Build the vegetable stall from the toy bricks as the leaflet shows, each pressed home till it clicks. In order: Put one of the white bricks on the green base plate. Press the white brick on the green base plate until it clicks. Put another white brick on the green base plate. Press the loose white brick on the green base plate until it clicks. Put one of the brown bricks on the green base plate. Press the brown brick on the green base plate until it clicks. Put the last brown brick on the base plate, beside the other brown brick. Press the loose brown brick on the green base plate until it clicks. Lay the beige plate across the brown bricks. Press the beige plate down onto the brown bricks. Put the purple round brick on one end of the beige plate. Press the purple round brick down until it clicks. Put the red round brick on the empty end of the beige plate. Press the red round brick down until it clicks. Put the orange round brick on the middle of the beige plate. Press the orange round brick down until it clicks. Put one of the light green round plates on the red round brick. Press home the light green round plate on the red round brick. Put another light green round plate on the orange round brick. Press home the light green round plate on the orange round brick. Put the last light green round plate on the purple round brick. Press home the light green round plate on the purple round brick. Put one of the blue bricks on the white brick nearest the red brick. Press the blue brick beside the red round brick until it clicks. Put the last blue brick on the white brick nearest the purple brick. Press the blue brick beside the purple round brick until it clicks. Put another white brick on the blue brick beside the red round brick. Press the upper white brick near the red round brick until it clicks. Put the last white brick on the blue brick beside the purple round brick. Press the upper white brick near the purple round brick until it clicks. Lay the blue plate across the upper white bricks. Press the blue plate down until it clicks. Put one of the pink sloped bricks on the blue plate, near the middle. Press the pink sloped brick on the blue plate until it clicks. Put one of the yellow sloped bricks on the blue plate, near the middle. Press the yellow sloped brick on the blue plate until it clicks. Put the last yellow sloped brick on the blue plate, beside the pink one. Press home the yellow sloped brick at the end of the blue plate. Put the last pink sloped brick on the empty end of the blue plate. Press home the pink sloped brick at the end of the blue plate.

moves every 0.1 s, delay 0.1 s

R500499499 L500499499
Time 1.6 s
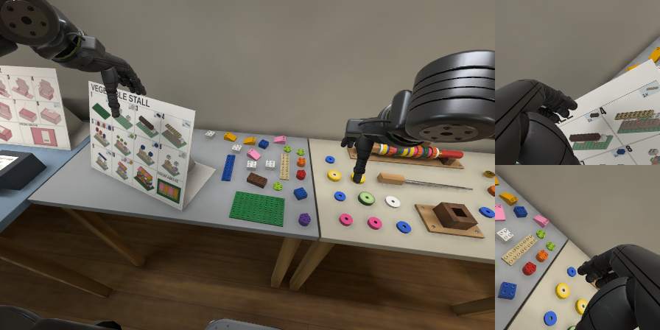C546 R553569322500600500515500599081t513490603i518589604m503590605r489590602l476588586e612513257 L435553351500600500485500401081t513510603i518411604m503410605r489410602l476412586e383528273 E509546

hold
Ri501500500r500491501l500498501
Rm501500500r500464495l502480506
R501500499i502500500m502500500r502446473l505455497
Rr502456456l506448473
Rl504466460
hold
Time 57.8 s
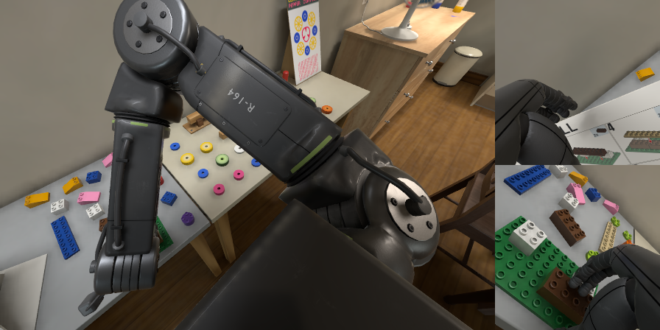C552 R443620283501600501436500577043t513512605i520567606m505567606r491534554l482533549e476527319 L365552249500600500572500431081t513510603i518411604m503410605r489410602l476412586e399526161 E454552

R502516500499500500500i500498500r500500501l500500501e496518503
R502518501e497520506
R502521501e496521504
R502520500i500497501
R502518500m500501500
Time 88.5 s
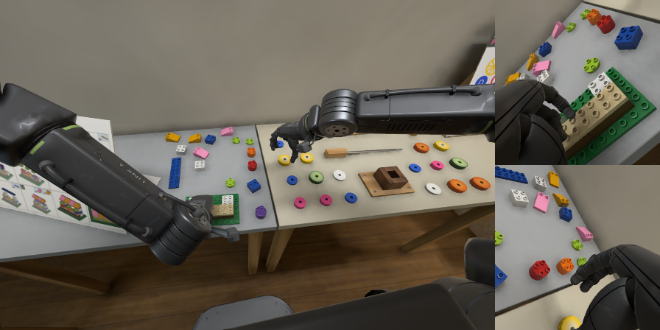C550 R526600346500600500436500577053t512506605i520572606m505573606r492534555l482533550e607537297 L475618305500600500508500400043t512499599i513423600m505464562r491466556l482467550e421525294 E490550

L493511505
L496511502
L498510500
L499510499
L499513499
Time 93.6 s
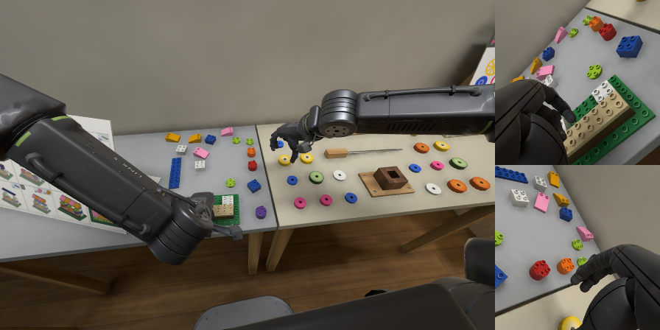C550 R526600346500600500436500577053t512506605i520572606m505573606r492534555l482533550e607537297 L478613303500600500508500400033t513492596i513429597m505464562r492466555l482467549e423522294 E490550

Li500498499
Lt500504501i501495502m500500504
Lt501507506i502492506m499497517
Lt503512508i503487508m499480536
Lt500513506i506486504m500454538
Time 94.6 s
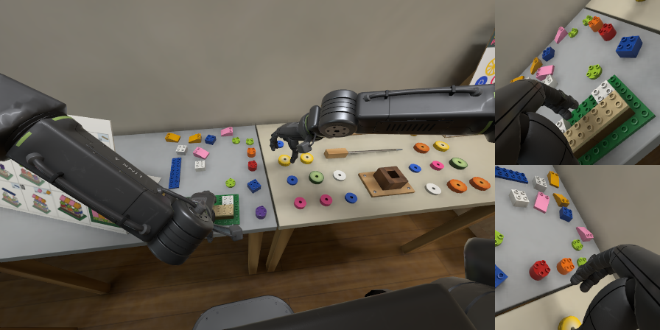C550 R526600346500600500436500577053t512506605i520572606m505573606r492534555l482533550e607537297 L478613303500600500508500400081t513510603i520411604m505412605r492466555l482467550e423522294 E490550

hold
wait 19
L509499502500501500500t500494502i500502501m500502500
L521499507500502500500t500487502i500507501m500507500e519500506
L535500512500503500500t500485501i500512501m500512500e530501510
L546500516500505500500t500489500i500512500m500512500e538503511
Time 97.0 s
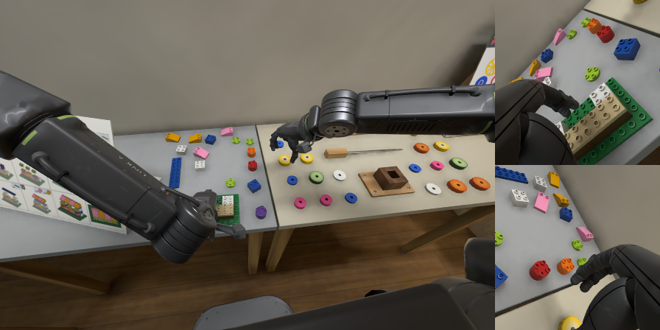C550 R526600346500600500436500577053t512506605i520572606m505573606r492534555l482533550e607537297 L480613303500600500507500400080t512506604i520414605m505413605r492466555l482467550e425522294 E490550

L555500519501506500500t500497500i500504500m500505500e543506512
L560501521501507499500t500499500i500504500m500505500
L559505519501506499500e537523514
L552510517500506499500e527536515
L536516512e515543514
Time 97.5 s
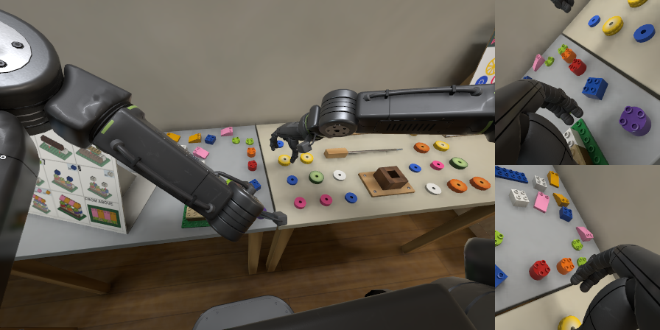C550 R526600346500600500436500577053t512506605i520572606m505573606r492534555l482533550e607537297 L501613311499600500500500400058t513496605i520425605m505425605r492466555l482467550e441525299 E490550

L520519507e505543511
L508515502e500531507
L502509500e497519504
hold
hold
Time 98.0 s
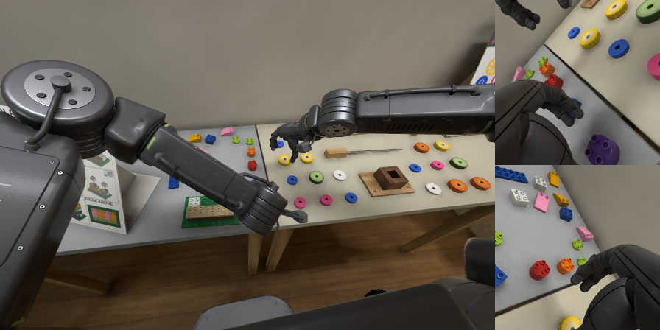C550 R526600346500600500436500577053t512506605i520572606m505573606r492534555l482533550e607537297 L510619314500600500496500400056t513495605i520426605m505426605r492466555l482467550e444539303 E490550

hold
hold
L499506499t500498500i500502500m500503500e496514502
L499513499t500495500i500504500m500505500e494524503
L499519499i500504500m500505500
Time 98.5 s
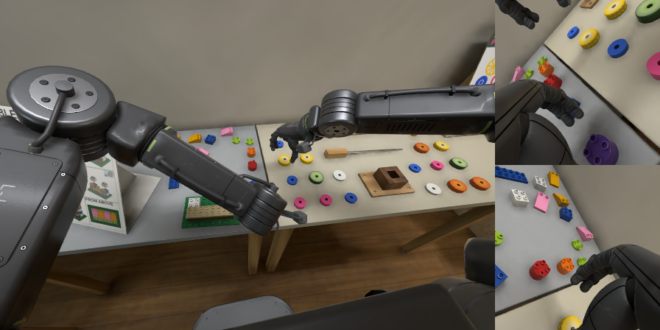C550 R526600346500600500436500577053t512506605i520572606m505573606r492534555l482533550e607537297 L510620314500600500496500400055t513495605i520427605m505427605r492466555l482467550e443542304 E490550

L499520499501500499500t500496500i500504500m500505500
L500515499t500496500i500505500m500505500
L500509499t500496500i500505500m500505500
L500504499t500496500i500505500m500505500
Lt500496500i500505500m500505500
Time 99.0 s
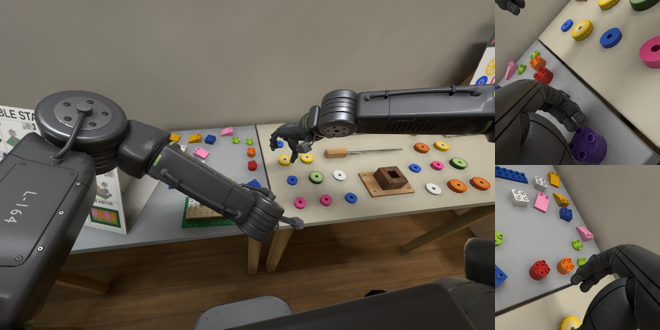C550 R526600346500600500436500577053t512506605i520572606m505573606r492534555l482533550e607537297 L510626314500600501496501400040t513488605i520434605m505435605r492466555l482467550e443548304 E490550

Lt500496500i500505500m500505500
Lt500496500i500506500m500505500
Lt500496500i500506500m500505500
Lt500496500i500506500m500505500
Lt500500499i500506500m500501500
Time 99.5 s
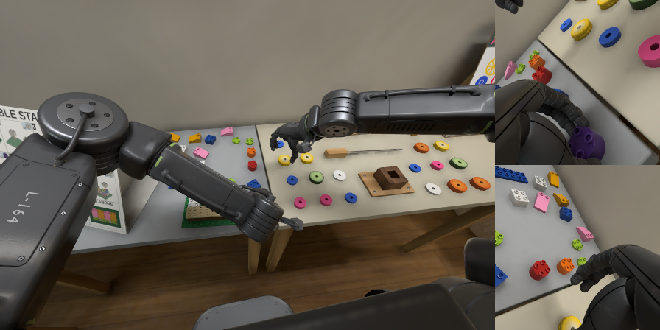C550 R526600346500600500436500577053t512506605i520572606m505573606r492534555l482533550e607537297 L510627314501600501496501400028t513483605i520443606m505442606r492466555l482467550e443548304 E490550

Lt500496499i500502499m500502499
L499498499t501486497i499505498m500506498r500500498l500500498
L499489499t502477494i499508497m500509496l501500498
L498477499500501500500t502476494i499510497m500511496r500500497e496478498
L492464498500504500500i499511497l501499498e487466495
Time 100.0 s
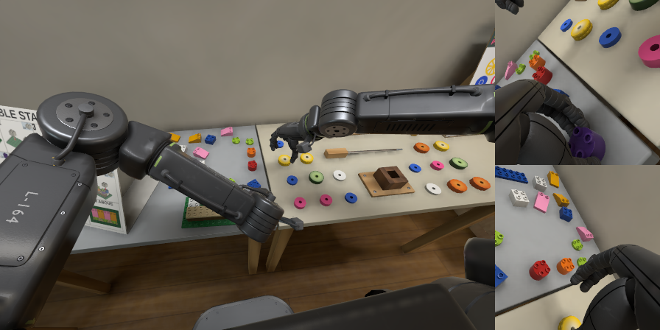C550 R526600346500600500436500577053t512506605i520572606m505573606r492534555l482533550e607537297 L510626314501600501496501400025t513482604i520444605m505443605r492466554l482467549e443548304 E490550

L483457499500508500500r500500498l501500498e474460491
L466462499500517500500r500500498l500500498e449463485
L451473499500524501500r500500498l500500498e430471478
L444487499500528501500e423481472
L446499498500527500500r500500498l500500498e429491470
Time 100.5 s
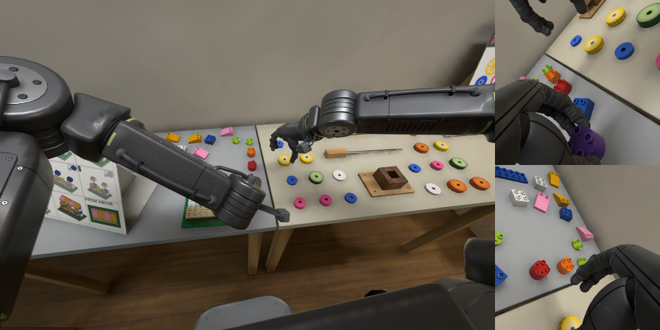C550 R526600346500600500436500577053t512506605i520572606m505573606r492534555l482533550e606537297 L499612314500600500478501403025t513481604i521444605m506443605r492466551l482467546e424533298 E490550

L461509497500521500500
L476515497
L489513498t503478493r500499498l500499499
L495509499
L498503499500501500500
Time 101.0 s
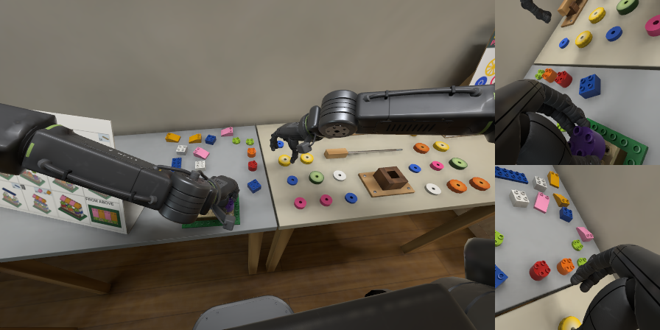C550 R526600346500600500436500577053t512506605i520572606m505573606r492534555l482533550e607537297 L487616314500600500457501410024t513481604i521444605m506443605r492466548l482466544e411535293 E490550

hold
hold
hold
L500501499
L499503499
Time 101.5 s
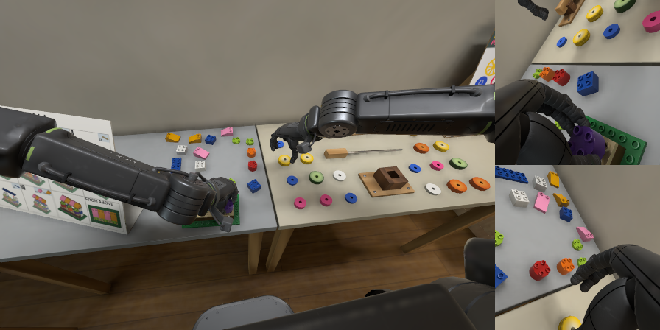C550 R526600346500600500436500577053t512506605i520572606m505573606r492534555l482533550e607537297 L487616314500600500456501410024t513481604i521444605m506443605r492466548l482466543e410535292 E490550

L499504499500501500500
L499504499
L499504499
L500504499
L500504499
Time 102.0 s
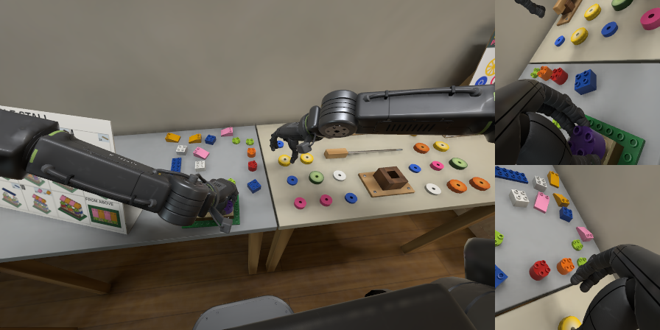C550 R526600346500600500436500577053t512506605i520572606m505573606r492534555l482533550e607537297 L487618314500600500455500411024t513481604i521444605m506443605r492466548l482466543e410537293 E490550

L500504499
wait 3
L499502499t501484496i498509497m499509497r500499500l500499499
L499501499t500494499i499503499m500503499l500499500
L499500499t500501500i500499500m500499500r500501500l500500501
L499499499t500501500i500499500r500501500l500501501
L499493498t500501500i500498500m500498500l500501500
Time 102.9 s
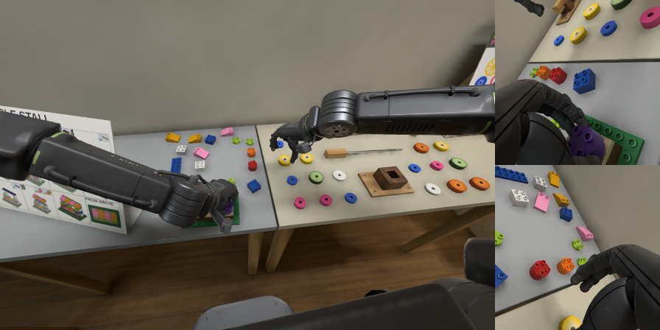C550 R526601346500600500436500577053t512506605i520572606m505573606r492534555l482533550e607537297 L487619314500600500455501411026t513482604i520443605m505443605r492465548l482465543e410537293 E490550

L499486498t500502500i500498500m500498500
L498480495t500505500i500493500m500494500r500500501l500500501e497482493
L496479491t500507500i500492500m500492500r500501502l501501502e497481492
L493484486t500504500m500494500r500499504l501501504
L491492482r500500504
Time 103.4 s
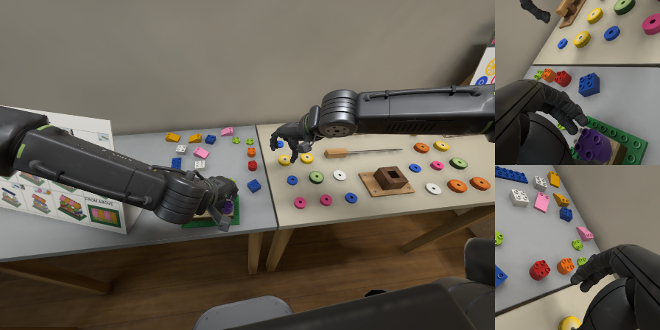C550 R526600346500600500436500577053t512506605i520572606m505573606r492534555l482533550e607537297 L486613312500600500455501411040t513488604i521435605m505435605r492467549l482467545e409531290 E490550

L492501483t499499500i499499500r500501503
L494507488r500501503l500500501
L497511493l500500501
L499512496l500500501
L499512498r500499501l500500501
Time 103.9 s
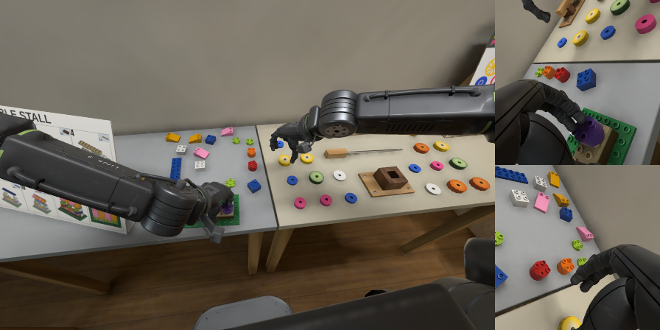C550 R526600346500600500436500577053t512506605i520572606m505573606r492534555l482533550e607537297 L484614308501600501455501411042t512488604i520433605m505434605r492467554l482467548e407533290 E490550

L500513498l500500502
L500514498r500499501
L500516498m501499502
L499516498
L498514497i501500500m501498504
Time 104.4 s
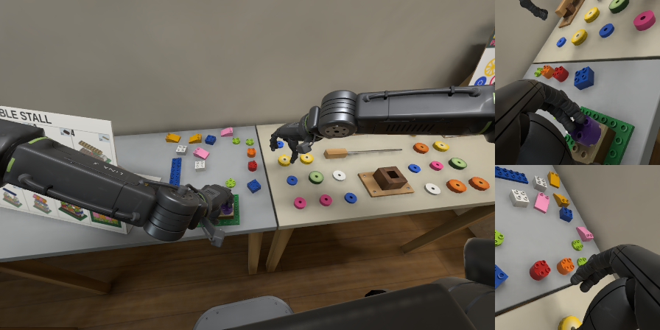C550 R526601346500600500436500577053t512506605i520572606m505573606r492534555l482533550e607537297 L484616309501600503455503411041t512488604i520434605m505434602r492466555l482467550e407536291 E490550

L498507498m501497505
L498500498m501497506e502492499
L498492498m501496506
L499486497i500499501m500496506
L499486498m500495504
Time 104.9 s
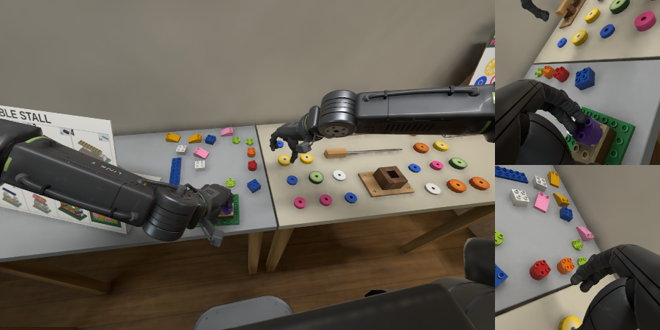C550 R526600346500600500436500577053t512506605i520572606m505573606r492534555l482533550e607537297 L484614308501600502455502411041t512488604i520433605m506434606r492466555l482467550e406534290 E490550

Li499500500m500499500
Lm500502497
hold
L500499499
Lm500501499
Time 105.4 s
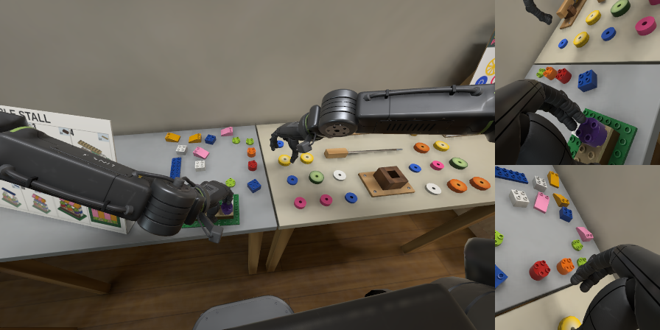C550 R526600346500600500436500577053t512506605i520572606m505573606r492534555l482533550e607537297 L484611308500600500455501411042t512488604i520433605m506433605r492466555l482467550e406531289 E490550

R498501500t500499500i500502500m500501500 L500498499t500503500i500497500m500498500
R490506504500498500500 L500488499t500506500i500494500m500494500
R479512510500495500500 L499476499
R466520518500492500500 L496460501e495464480
R456528523500490500500 L493449502499501500500e491457471
R452533525500490500500 L487440505499502500500e484453460
